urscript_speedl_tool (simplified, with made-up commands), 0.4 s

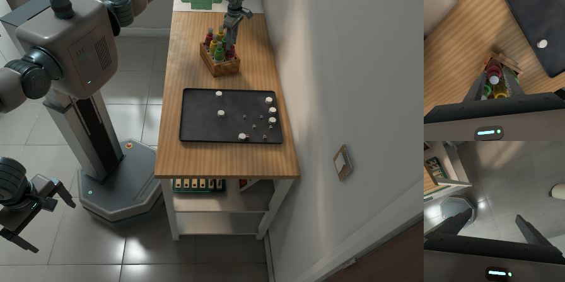R -403 790 288, 0 100 0, -45 0 -90, 128. L 134 921 1305, 0 100 0, -49 0 -87, 52. Base. Camera 1941, 3 80 59, 100 -4 0

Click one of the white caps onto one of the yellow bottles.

right: speedl(in_tool([-0.001, 0.000, 0.000, 0.00, 0.00, 0.00]), a=5)
right: rq_move(0)
left: speedl(in_tool([0.036, 0.090, -0.151, 0.00, 0.00, 0.00]), a=5)
left: rq_move(155)
set_base([0.000, 0.000, 0.000])
